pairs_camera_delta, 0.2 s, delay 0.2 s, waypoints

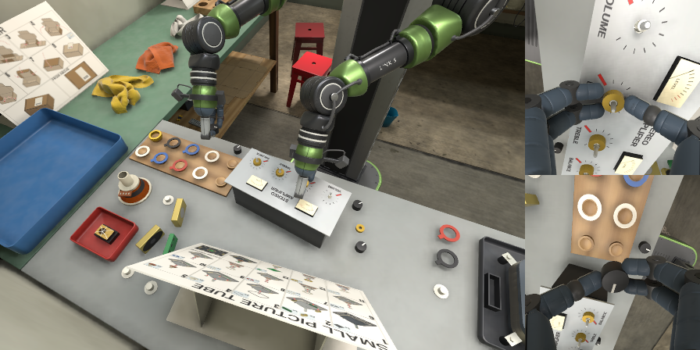R -131 -118 752, 4 58 81, 13 -81 57, 17, tips 0 -17 129, 12 17 130, -12 17 130. L 106 24 698, 4 57 82, -34 78 -53, 19, tips 0 20 130, 12 -17 131, -12 -15 131. Base. Camera 703, -4 -58 -81

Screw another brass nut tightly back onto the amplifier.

R: position x=-1 y=-1 z=+0 rotation rx=-0.4 ry=-0.4 rz=-0.3 grip=-15 thumb thumb_x=+0 thumb_y=+9 thumb_z=-4 index index_x=+0 index_y=-12 index_z=-8 middle middle_x=+0 middle_y=-11 middle_z=-7 | L: position x=-2 y=+0 z=-2 rotation rx=-2.8 ry=-32.7 rz=-45.8 grip=+9 thumb thumb_x=+0 thumb_y=+3 thumb_z=-1 index index_x=+0 index_y=-4 index_z=+0 middle middle_x=+0 middle_y=-6 middle_z=+0 | base forward=+0 left=+0 turn_left=+0.0
